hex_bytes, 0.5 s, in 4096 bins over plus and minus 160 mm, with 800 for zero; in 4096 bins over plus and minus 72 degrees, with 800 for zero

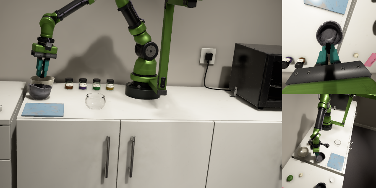R -397 360 1528, -11 99 -4, -84 -11 -54, 14. Camera 463, 2 26 96, 100 -8 0

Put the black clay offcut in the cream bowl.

56E7247B775282ADC7EA9
